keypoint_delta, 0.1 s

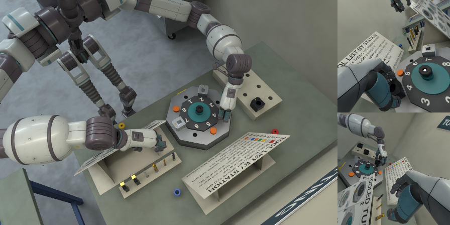R -140 873 306, 1 100 0, 100 -1 9, 46, tips 21 25 153, 34 91 155, 9 91 155. L 198 1039 535, 1 100 -4, 23 3 97, 44, tips 21 -25 153, 33 -89 155, 9 -89 155. Base. Camera 1164, -6 89 46, 100 7 0

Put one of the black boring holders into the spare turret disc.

R500500500495499500504499501t500500500i500500500 L500518500497500486503501514t501479495i499510498m499511496
